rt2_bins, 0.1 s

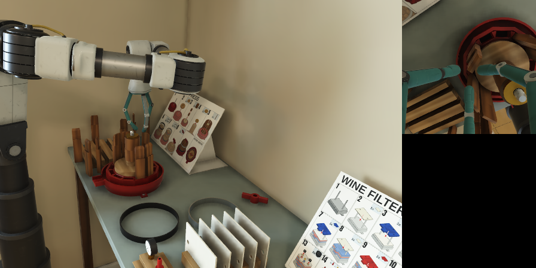R 455 -93 196, 6 1 -100, -98 -21 -6, 29, tips 0 -21 199, 18 10 199, -18 11 200. Base. Camera -320 -1073 674, 70 61 -37, 67 -74 6

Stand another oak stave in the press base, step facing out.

0 129 147 127 129 126 128 212 128 128 128 128 128 128 128 128 128 128 128 128
